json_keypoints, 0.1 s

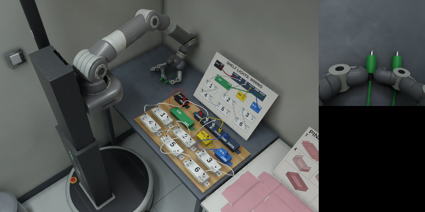R 561 73 829, -61 -3 -79, -22 97 13, 6, tips 0 -17 158, 30 118 163, 0 12 160, -30 118 163. Base. Camera -321 -952 2187, 40 50 -76, 78 -63 0
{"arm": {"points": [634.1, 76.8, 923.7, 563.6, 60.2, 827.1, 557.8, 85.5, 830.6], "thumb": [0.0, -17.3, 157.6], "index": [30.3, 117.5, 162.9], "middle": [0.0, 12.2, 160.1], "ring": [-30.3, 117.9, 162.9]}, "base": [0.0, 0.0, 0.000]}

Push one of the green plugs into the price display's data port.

{"arm": {"points": [634.0, 77.0, 922.8, 562.7, 63.6, 826.7, 558.2, 82.9, 829.4], "thumb": [0.0, -11.3, 154.6], "index": [30.3, 114.1, 165.7], "middle": [0.0, 2.3, 155.1], "ring": [-30.3, 117.4, 162.7]}, "base": [0.1, 0.0, 0.000]}
